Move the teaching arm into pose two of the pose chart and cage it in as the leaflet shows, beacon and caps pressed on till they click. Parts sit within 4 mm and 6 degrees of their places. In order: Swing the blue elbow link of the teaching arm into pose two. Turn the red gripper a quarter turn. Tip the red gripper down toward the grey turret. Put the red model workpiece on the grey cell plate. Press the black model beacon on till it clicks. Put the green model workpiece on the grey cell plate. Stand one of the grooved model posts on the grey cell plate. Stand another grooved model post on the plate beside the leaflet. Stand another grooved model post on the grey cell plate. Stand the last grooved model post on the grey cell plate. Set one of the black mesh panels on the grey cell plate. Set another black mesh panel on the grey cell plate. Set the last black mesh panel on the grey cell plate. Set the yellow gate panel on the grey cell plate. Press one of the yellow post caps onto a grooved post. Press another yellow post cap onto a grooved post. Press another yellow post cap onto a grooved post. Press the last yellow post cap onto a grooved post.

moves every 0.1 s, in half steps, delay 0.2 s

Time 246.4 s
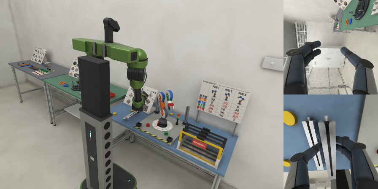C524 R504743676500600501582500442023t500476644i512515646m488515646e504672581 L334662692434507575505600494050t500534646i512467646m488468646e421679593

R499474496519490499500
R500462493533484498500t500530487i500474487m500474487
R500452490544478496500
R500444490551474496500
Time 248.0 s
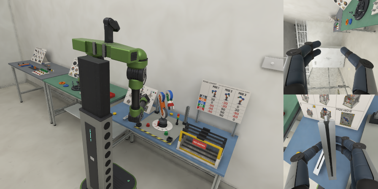C524 R503717675499571570597517484022t500476644i512515646m488515646e500681549 L334662692434507575505600494050t500534646i512467646m488468646e421679593

hold
B498502497
Rm500473486 B493508487
B486516474
B479524461
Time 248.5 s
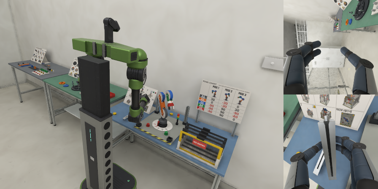C524 R503717674500571570597517483022t500476644i512515646m488515646e497681547 L335662693435507576504600494050t500534646i512467646m488468646e420679594

B473531450
B468538440
B465543433
B463545428
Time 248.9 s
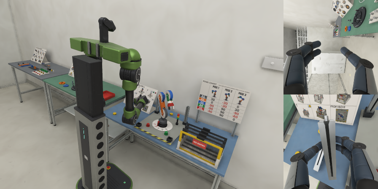C524 R503717664509571570594517471022t500476644i512515646m488515646e478681538 L338661704445507583504600494050t500534646i512467646m488468646e408679596

B463546426
B464546428
B465543432
B468539437
